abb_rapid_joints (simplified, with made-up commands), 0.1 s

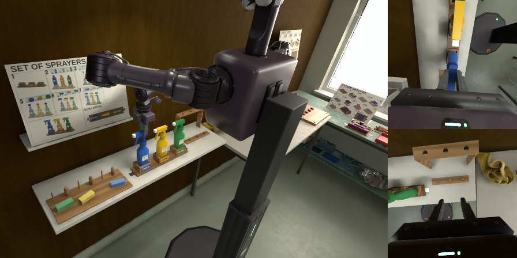R joints 104 71 -125 121 -62 -15 137, 413 -299 1053, 18 0 -98, -1 -100 0, 40. L joints 94 43 -113 108 -69 -3 64, 434 176 1044, 0 -1 -100, -100 1 0, 17. Torso joints 919. Base. Camera -351 731 1691, 55 -65 -53, -70 -70 13
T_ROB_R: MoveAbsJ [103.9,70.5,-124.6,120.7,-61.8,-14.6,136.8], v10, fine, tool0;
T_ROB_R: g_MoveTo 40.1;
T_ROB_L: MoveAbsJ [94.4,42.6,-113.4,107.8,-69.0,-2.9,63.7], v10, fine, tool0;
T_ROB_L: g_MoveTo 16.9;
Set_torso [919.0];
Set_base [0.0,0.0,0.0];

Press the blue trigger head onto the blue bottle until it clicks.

T_ROB_L: MoveAbsJ [93.8,42.5,-113.6,107.4,-68.5,-3.2,63.3], v30, fine, tool0;
T_ROB_L: g_MoveTo 0.0;
Set_base [-0.1,0.0,0.0];
